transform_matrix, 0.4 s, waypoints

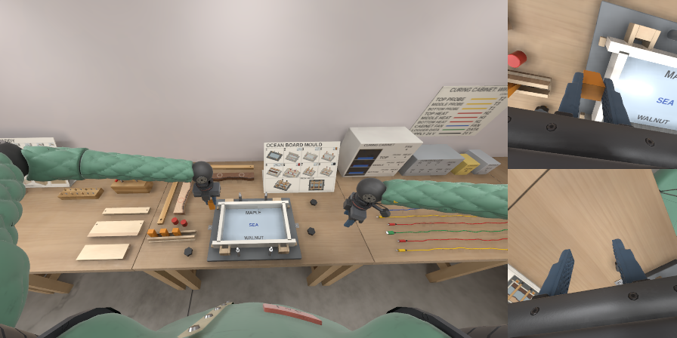R 502 -414 141, 0 0 -100, -93 36 0, 51. L 590 203 139, 0 0 -100, 3 -100 0, 25. Base. Head 0 46. Camera 143 -2 831, 69 0 -72, 0 -100 0
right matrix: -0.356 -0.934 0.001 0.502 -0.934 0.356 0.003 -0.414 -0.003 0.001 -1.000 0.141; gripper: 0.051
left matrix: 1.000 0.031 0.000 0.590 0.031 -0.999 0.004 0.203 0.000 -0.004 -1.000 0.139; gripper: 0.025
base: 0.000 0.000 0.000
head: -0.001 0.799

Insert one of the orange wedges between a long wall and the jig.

right matrix: -0.356 -0.934 0.000 0.502 -0.934 0.356 0.003 -0.414 -0.003 0.001 -1.000 0.140
left matrix: 1.000 0.027 0.008 0.651 0.027 -1.000 0.005 0.134 0.009 -0.005 -1.000 0.128; gripper: 0.000
head: 0.000 0.796
